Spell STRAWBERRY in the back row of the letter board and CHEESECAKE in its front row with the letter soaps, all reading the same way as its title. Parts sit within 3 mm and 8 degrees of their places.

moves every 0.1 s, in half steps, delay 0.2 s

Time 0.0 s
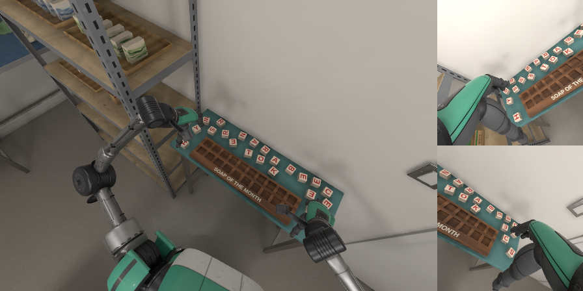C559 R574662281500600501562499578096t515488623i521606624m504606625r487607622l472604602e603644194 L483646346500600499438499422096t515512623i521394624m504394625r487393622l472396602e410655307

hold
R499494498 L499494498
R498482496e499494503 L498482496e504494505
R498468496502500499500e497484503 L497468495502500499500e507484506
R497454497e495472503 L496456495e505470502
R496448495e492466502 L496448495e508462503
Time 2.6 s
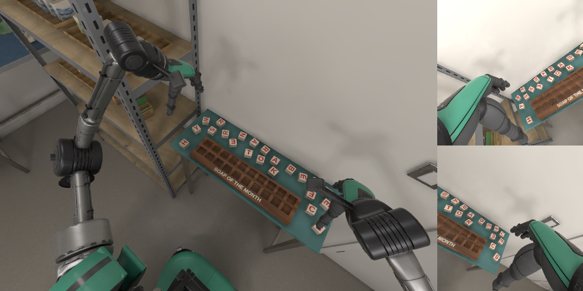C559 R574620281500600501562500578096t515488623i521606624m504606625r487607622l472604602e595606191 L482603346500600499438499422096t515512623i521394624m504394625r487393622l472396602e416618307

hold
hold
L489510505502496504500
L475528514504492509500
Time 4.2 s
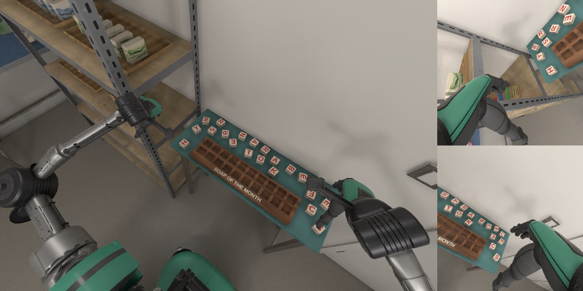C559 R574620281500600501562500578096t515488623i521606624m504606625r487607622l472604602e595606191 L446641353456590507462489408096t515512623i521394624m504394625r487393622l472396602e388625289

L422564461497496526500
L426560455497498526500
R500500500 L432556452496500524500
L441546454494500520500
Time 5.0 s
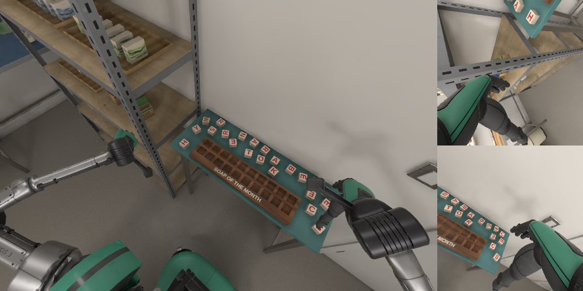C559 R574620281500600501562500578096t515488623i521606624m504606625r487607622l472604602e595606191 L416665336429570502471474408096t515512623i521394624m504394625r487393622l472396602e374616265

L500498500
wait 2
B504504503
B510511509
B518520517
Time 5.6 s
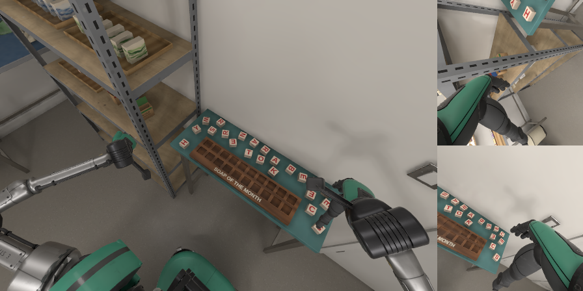C559 R574620281500600501562500578096t515488623i521606624m504606625r487607622l472604602e595606191 L415666335428569501472472408096t515512623i521394624m504394625r487393622l472396602e374616264

B524527523
B530534528
B535540533
B539545537
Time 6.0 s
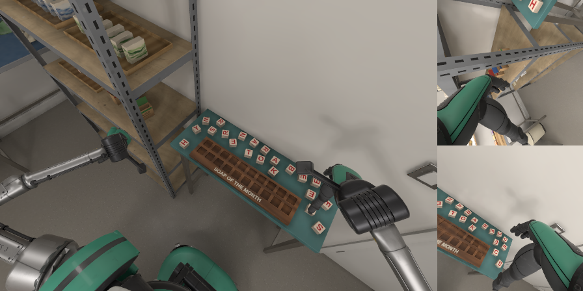C559 R570620293500600501559499581096t515488623i521606624m504606625r487607622l472604602e594606205 L408665341428569499476473407096t515512623i521394624m504394625r487393622l472396602e370616268

B541547539
B541548540
B541548540
B540547539
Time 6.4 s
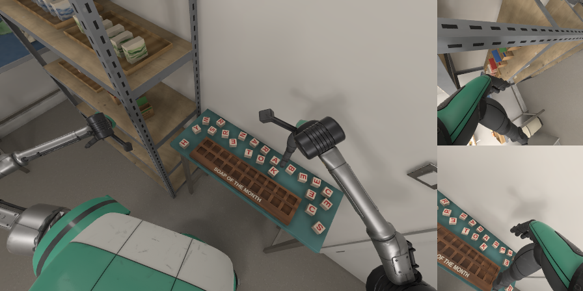C559 R555620325500600501550499586096t515488623i521606624m504606625r487607622l472604602e588606239 L389665356428569491485472405096t515512623i521394624m504394625r487393622l472396602e359616280

B537543536
B533538532
B528531527
L503496493 B522524521
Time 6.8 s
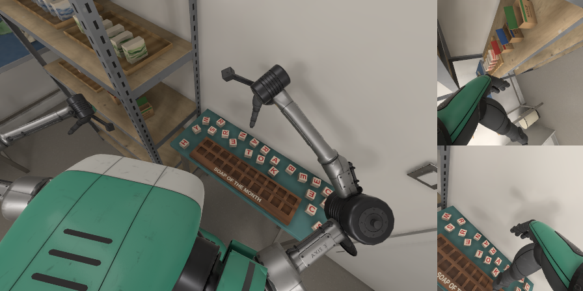C559 R537620354500600500542500591096t515488623i521606624m504606625r487607622l472604602e578606275 L370666369430569484494472404096t515512623i521394624m504394625r487393622l472396602e345616290

B515517514
B508509507
hold
hold
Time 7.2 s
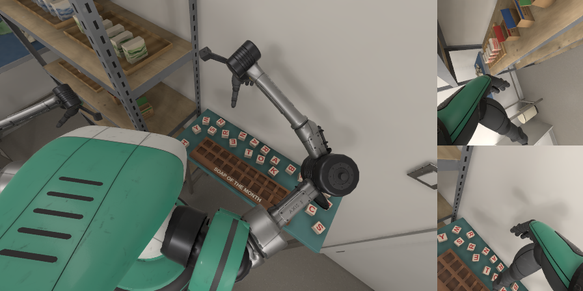C559 R523620374500600500535500594096t515488623i521606624m504606625r487607622l472604602e570606295 L354666377431569479501472404096t515512623i521394624m504394625r487393622l472396602e337616296

hold
hold
hold
hold
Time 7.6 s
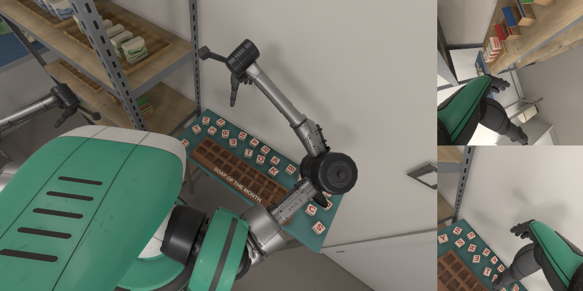C559 R522620375500600501534499594096t515488623i521606624m504606625r487607622l472604602e570606296 L353665376431569479502472404096t515512623i521394624m504394625r487393622l472396602e337616296

hold
hold
hold
E488505
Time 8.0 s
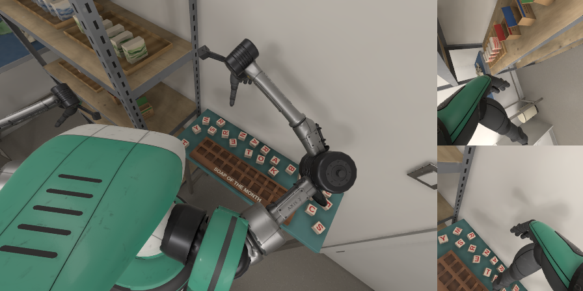C559 R522620375500600501534500594096t515488623i521606624m504606625r487607622l472604602e570606296 L353666377431569478502472404096t515512623i521394624m504394625r487393622l472396602e337616296

E462516
E428531
E397544
E380551
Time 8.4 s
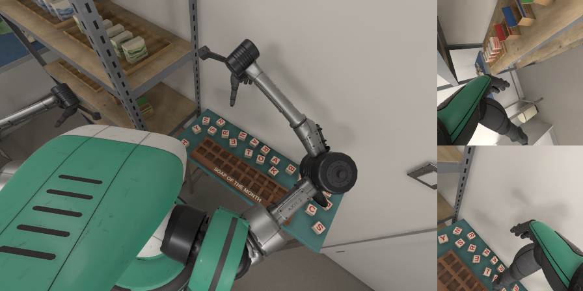C559 R522620375500600501534499594096t515488623i521606624m504606625r487607622l472604602e570606296 L353666377431569479502472404096t515512623i521394624m504394625r487393622l472396602e337616296

E381551
E402542
E437527
hold
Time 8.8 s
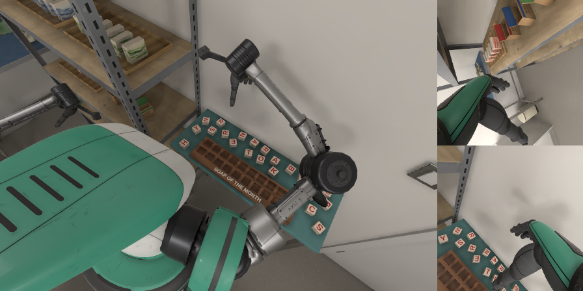C559 R522620375500600501534499594096t515488623i521606624m504606625r487607622l472604602e570606296 L353666377431569479502472404096t515512623i521394624m504394625r487393622l472396602e337616296

hold
hold
hold
hold
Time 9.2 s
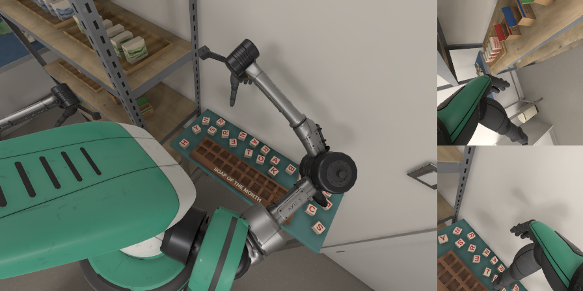C559 R522620375500600501534500594096t515488623i521606624m504606625r487607622l472604602e570606296 L353666377431569478502472404096t515512623i521394624m504394625r487393622l472396602e337616296

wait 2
Rr500499500
Ri501500500m501500500r500480501l501492504
Ri502500500m502500500r501448487l503463506
Rr502437457l507439486
Ri502500500r502457447l506445457
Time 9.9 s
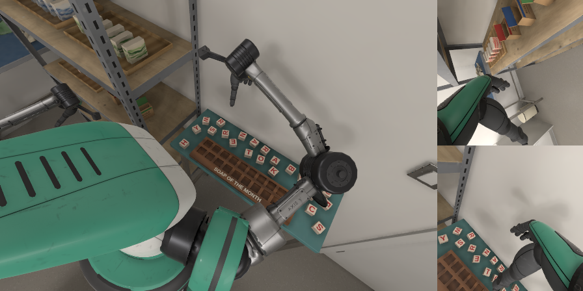C559 R522620375500600501534499594096t515488623i522605624m504606625r487595623l472600605e570606296 L353666377431569479502472404096t515512623i521394624m504394625r487393622l472396602e337616296

Rr502485460l505472453
Rr501498486l501496471
Rr500500498l500501491
Rr500500498l500501497
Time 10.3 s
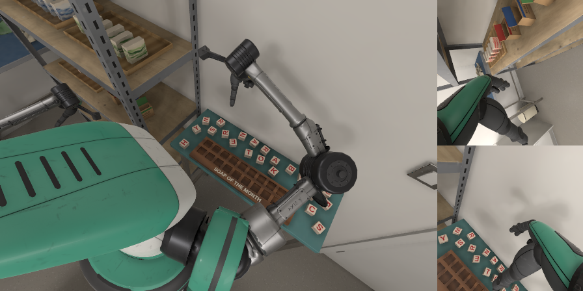C559 R522620375500600501534499594096t515488623i524605624m506606625r490540570l479538565e570606296 L353666377431569479502472404096t515512623i521394624m504394625r487393622l472396602e337616296

R497502500500500503500r500500498
R487506502500498508500r500500498l500500499
R473510505499498518500r500500498
R461516507499496530500
R446518507497496541500e504522504
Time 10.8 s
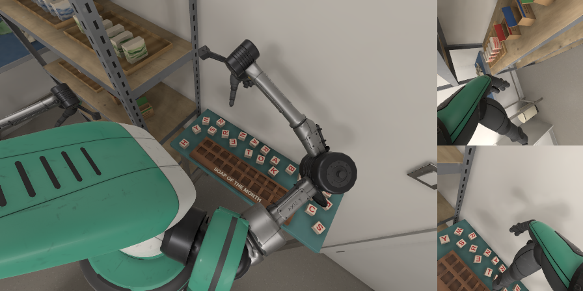C559 R521620375497600501534500594096t515488623i524605624m506606625r490540568l479539560e570607296 L353666377431569479502472404096t515512623i521394624m504394625r487393622l472396602e337616296

R434518506495496553500e506524503
R421510505494500565500e504532507
R412504503491502577500e509540503
R408490501484504587500e507548504
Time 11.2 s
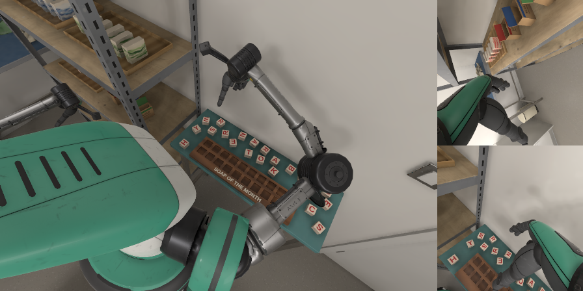C559 R509624377471596498530511595096t515488623i524605624m506606625r490540566l479539560e570611298 L353666377431569479502472404096t515512623i521394624m504394625r487393622l472396602e337616296

R411470501477508597500e506552505
R421448502471514607500e506558503
R441430507464518617500e508564494
R469412518453522626500e505566494
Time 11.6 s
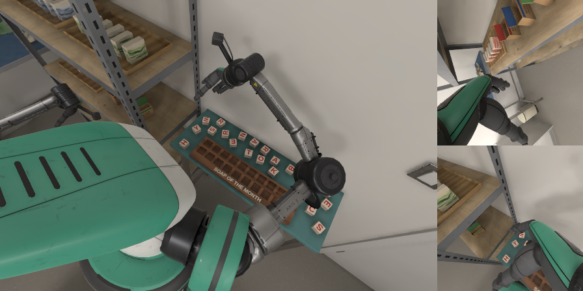C559 R489620377423563491519536591096t515488623i524605624m506606625r490540566l479539560e571619299 L353666377431569479502472404096t515512623i521394624m504394625r487393622l472396602e337616296

R505404532442524632500e505570489
R545408548435524636500e504574487
R564416552435520634500e498572487
R548440537440512625500e490572493
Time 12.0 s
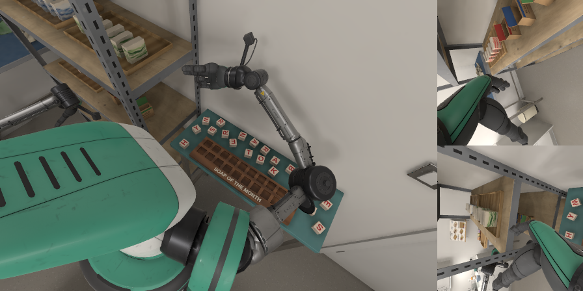C559 R480601380402481498486566574096t515488623i524605624m506606625r490540566l479539560e573632298 L353666377431569478502472404096t515512623i521394624m504394625r487393622l472396602e337616296

R528456523446504616500e482568499
R526482522443502611500
R539512529435504607500
R546544533430504604500
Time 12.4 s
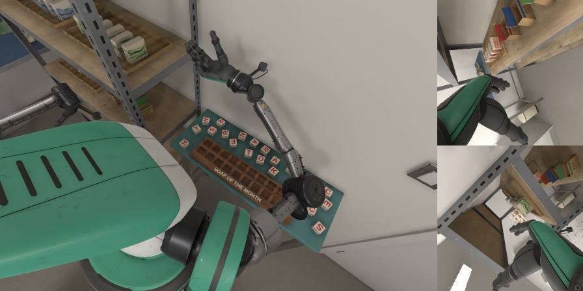C559 R492585389451418529434557549096t515488623i524605624m506606625r490540566l479539560e571645296 L353665377431569478502472404096t515512623i521394624m504394625r487393622l472396602e337616296

R543576533424504599500e470570491
R533606526419504592500e469568490
R522628515418504582500e470564485
R519646504419508572500e474558478
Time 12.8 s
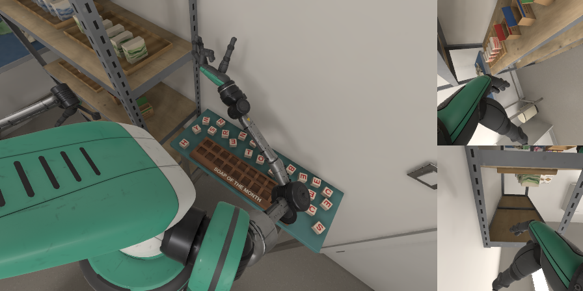C559 R503593397512429569407516533096t515488623i524605624m506606625r490540566l479539560e566659295 L353666377431569478502472404096t515512623i521394624m504394625r487393622l472396602e337616296

R524666492414510568500e478552471
R525682477411514565500e479552464
R517686458411514562500e479550461
R504674440415514555500e479544461
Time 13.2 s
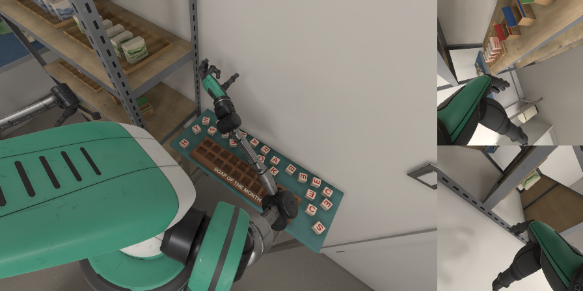C559 R509625399539493592408486537096t515488623i524605624m506606625r490540566l479539560e561670291 L353666377431569479502472404096t515512623i521394624m504394625r487393622l472396602e337616296

R493656425419512548500e480538462
R486636416423510541500e481534465
R483616413430508533500e483528468
R482594414439508527500e486524471
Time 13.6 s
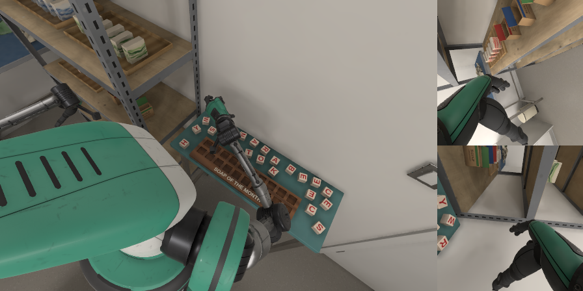C559 R510659389537553576419479555096t515488623i524605624m506606625r490540566l479539560e557680282 L353666377431569478502472404096t515512623i521394624m504394625r487393622l472396602e337616296

R485574420447506521500e488520475
R485556428457504517500e489516479
R488540442466504512500e491512483
R492528456473502508500e493508487
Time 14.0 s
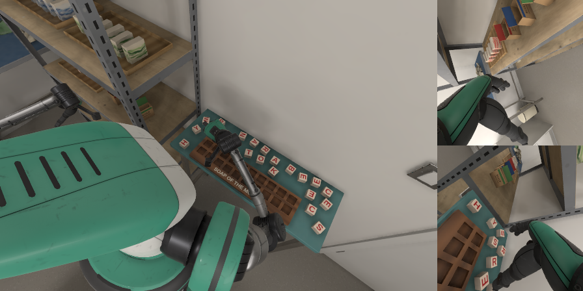C559 R506685368523590537427491567096t515488623i524605624m506606625r490540566l479539560e554685276 L353666377431569478502472404096t515512623i521394624m504394625r487393622l472396602e337616296

R495516470482500505500e494506495
R498508484
hold
hold
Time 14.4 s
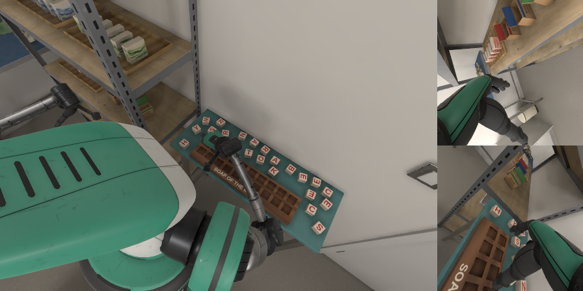C559 R504691357517597519428499569096t515488623i524605624m506606625r490540566l479539560e552687273 L353666377431569479502472404096t515512623i521394624m504394625r487393622l472396602e337616296

hold
hold
R502504518t500505501i500491501m500494500
R505508538t500511501i500486501m500489500
R510512565500502500500t500511501i500486500m500488500
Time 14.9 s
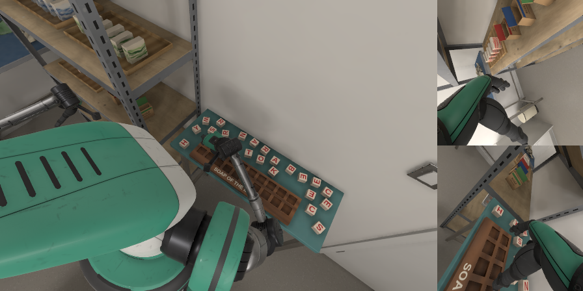C559 R504692357517597518428500569096t515488623i524605624m506606625r490540566l479539560e552687272 L353666377431569479502472404096t515512623i521394624m504394625r487393622l472396602e337616296

R514516584t500513500i500489500m500488500
R516520600t500512500i500488500m500488500
R516522606t500513500i500494500m500488500
R517520607t500506500i500495500m500495500
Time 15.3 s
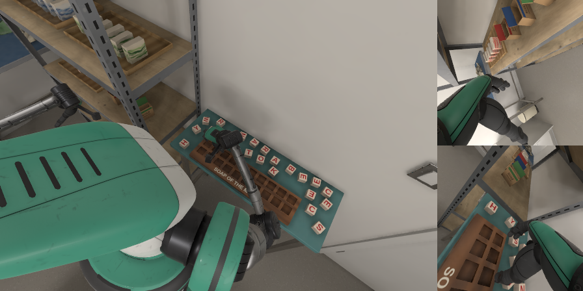C559 R505694368517597517429500570076t515500624i524589625m506593625r490540566l479539560e550686280 L353666377431569479502472404096t515512623i521394624m504394625r487393622l472396602e337616296

R517520607501500501500t500505500i500498500m500495500
R517520607t500503500i500497500m500498500
R513522606t500513499i499492500m500493499r500500498l500500498e474458569
R514518599t500501500i500499500m500499500r500500499l501500500e481450564
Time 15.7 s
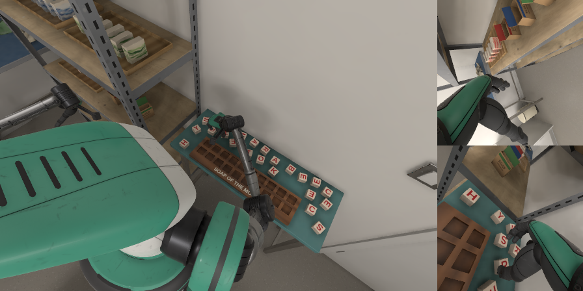C559 R508698387517597516428501570057t515511624i524582625m506583625r490540566l479539560e546681294 L353666377431569479502472404096t515512623i521394624m504394625r487393622l472396602e337616296

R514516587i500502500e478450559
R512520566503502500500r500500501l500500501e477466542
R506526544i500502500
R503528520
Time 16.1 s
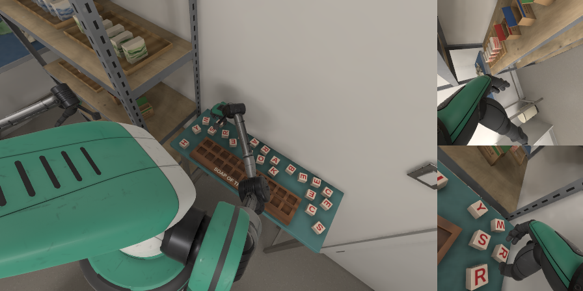C559 R512703410517597516428501570048t515516624i524578625m506580625r490540565l479539559e541672307 L353666377431569479502472404096t515512623i521394624m504394625r487393622l472396602e337616296

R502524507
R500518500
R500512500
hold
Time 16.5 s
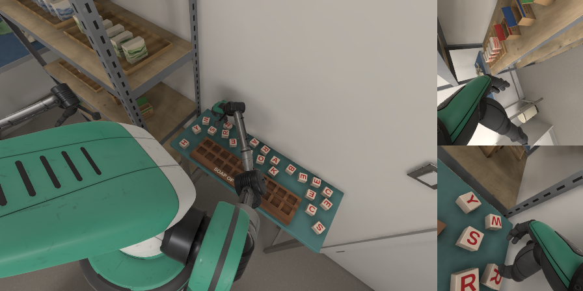C559 R512707415517597517429500570052t515514624i524580625m506581625r490540566l478539560e537670311 L353666377431569479502472404096t515512623i521394624m504394625r487393622l472396602e337616296

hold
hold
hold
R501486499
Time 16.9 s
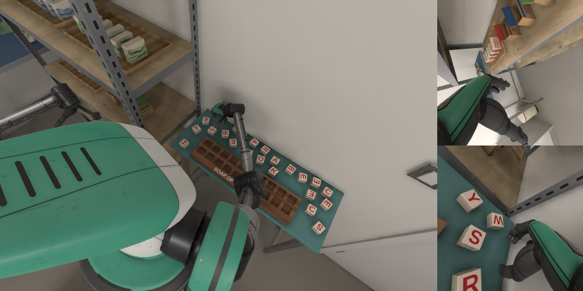C559 R512710416517597517429500570052t515514624i524580625m506581625r490540566l478539560e537670310 L353666377431569479502472404096t515512623i521394624m504394625r487393622l472396602e337616296

R500472500500502500500
R493464502499510501500
R484470502496520504500
R473480505495534509500
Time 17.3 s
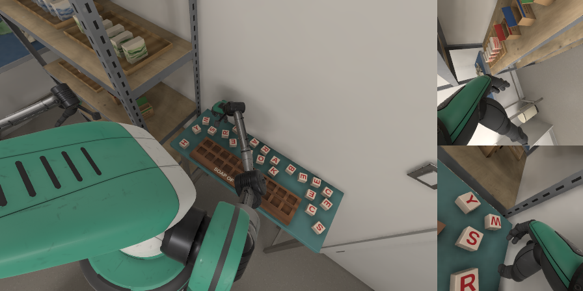C559 R512707415517597517429500570052t515514624i524580625m506581625r490540566l478539560e538670310 L353666377431569478502472404096t515512623i521394624m504394625r487393622l472396602e337616296

R466492507492548512500
R458498507490556513500
R455500507492560514500
R455500507495560514500
